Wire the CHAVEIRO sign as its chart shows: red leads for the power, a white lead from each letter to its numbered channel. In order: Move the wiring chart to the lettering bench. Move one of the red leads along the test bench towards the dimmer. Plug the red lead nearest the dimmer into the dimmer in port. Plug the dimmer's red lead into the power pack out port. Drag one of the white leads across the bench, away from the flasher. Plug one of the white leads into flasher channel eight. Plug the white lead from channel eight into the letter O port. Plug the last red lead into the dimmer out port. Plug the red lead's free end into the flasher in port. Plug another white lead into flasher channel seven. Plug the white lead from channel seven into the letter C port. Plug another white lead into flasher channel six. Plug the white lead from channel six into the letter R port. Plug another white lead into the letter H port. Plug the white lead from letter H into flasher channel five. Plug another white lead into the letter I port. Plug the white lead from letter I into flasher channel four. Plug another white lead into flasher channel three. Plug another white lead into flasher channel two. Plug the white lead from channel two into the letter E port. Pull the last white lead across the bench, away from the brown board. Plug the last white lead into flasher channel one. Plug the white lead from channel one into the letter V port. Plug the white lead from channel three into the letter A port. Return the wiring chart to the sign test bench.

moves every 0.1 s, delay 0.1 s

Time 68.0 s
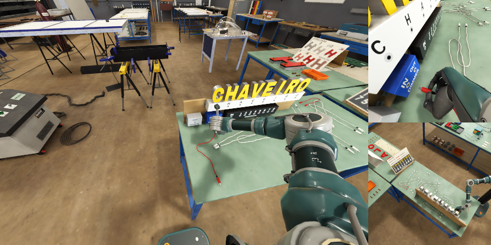C545 R546659390466577554594529517001t517534606i519556608m507544565r490542558l479541553e584572306 E489546

R499499500
R498498504498499499500
R496496509496498499500
R496495513496498500500
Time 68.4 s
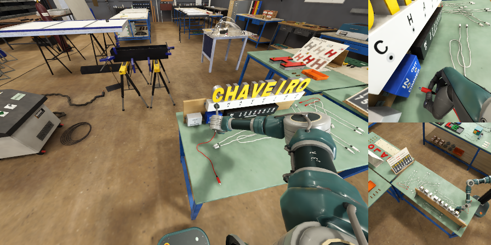C545 R546658391466579552594529517001t517534606i519556608m507544565r490542558l479541553e583572307 E489546

R496496514497498500500
R497498510498499499500
R498499506
R498499505
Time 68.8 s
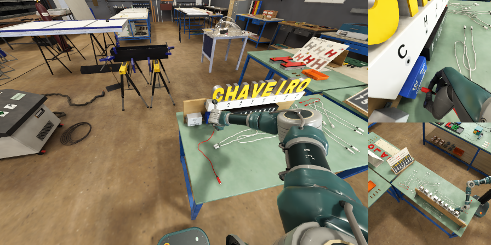C545 R545658397466581548594529518001t517534606i519556608m507544565r490542558l479541553e580571309 E489546

R498499504
hold
R499499501
Rt500505498i501494496m500501499l500500499
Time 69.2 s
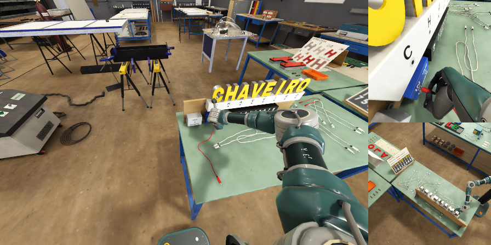C545 R544658398466581548594529518001t517534606i519556608m507544565r490542558l479541553e578572311 E489546

Ri501493496r500501499
Rt501506497m500501498l500501499
Rt501507497i502492495
Rt501508497i502491495r500501499
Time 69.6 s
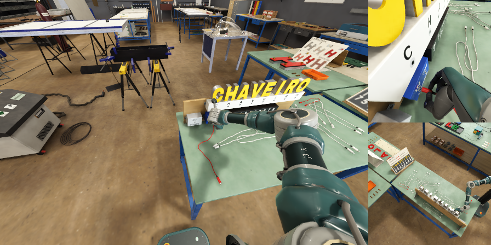C545 R544658398466581548594529518001t517534606i518556608m507545563r490543557l478542552e578572311 E489546

R498498500l500500499
hold
R498497500t501508496
hold
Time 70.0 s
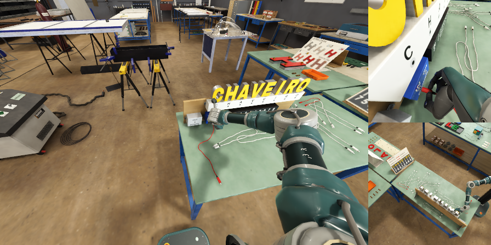C545 R544658399466581548594529517001t516534607i519556608m507545563r490543556l478542551e578572311 E489546

hold
R498497500498501500500
R497497501496501499500t502514493i502487491m500500501r500499501l501500501
R497497502496501499500t504520487i504481485
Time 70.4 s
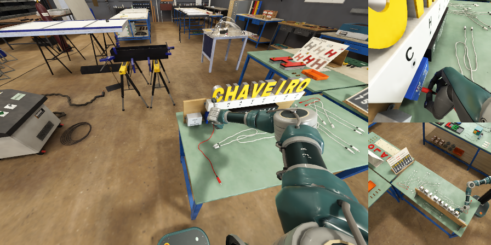C545 R544657399467582546594529516001t516535606i519556608m507545563r490543556l478542551e577571311 E489546

R497497503t504522486i504479484
R497497504m500500499r499500499
R497497505l500500499
hold
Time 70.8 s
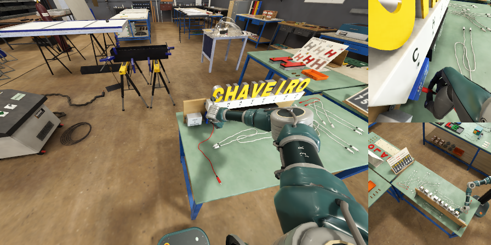C545 R544657400468584544595529514001t515535606i519556609m507545563r490543557l479542552e575571312 E489546

Rr500501499
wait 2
R497498505
R496498506
R496498507
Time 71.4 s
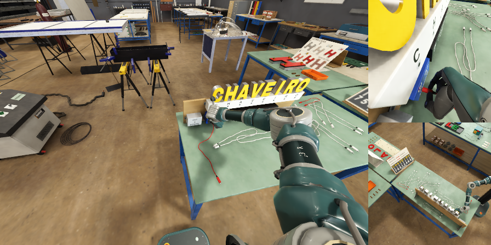C545 R544657400468584544595529514000t515535606i519556609m507545563r490543556l478542551e575572313 E489546

R496497507
R496497508
R496497507
hold
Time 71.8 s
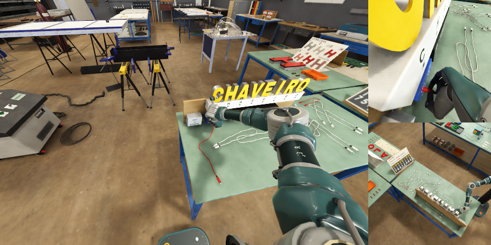C545 R543657402468584544595529514000t514536606i518556609m507545563r490543556l478542551e573572314 E489546

Rt507521488i506478483
hold
Rt506521487i505478484
hold
R497497504
R498497502
R498498499
